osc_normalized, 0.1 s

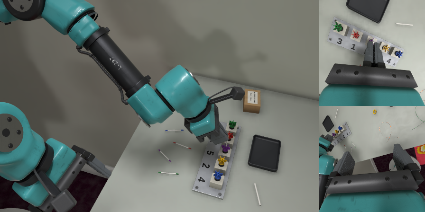R 568 -319 230, 52 3 -85, -56 -74 -37, 94. L 860 -64 83, 57 -7 -82, -13 -99 0, 2. Camera 686 -649 735, 3 73 -68, 100 -4 0

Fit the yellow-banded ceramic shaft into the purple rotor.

[0.000, 0.000, 0.000, 0.000, 0.000, 0.000, -1.00, 0.001, 0.001, -0.035, 0.000, 0.000, 0.000, 0.95]
